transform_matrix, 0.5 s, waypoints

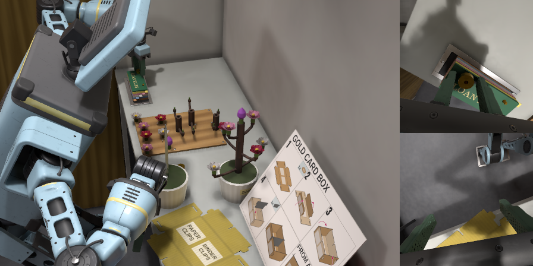R 289 -296 79, -20 0 -98, 0 100 0, 110. L 270 573 68, 1 0 -100, 53 -85 0, 36. Base. Camera 390 -1347 1183, 5 80 -60, 100 -6 0
right matrix: -0.980 0.003 -0.200 0.289 0.003 1.000 0.001 -0.296 0.200 0.000 -0.980 0.079; gripper: 0.110
left matrix: 0.850 0.526 0.005 0.270 0.526 -0.850 0.004 0.573 0.007 -0.001 -1.000 0.068; gripper: 0.036
base: 0.000 0.000 0.000

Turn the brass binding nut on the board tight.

left matrix: -0.036 0.999 0.004 0.269 0.999 0.036 0.004 0.573 0.004 0.004 -1.000 0.068
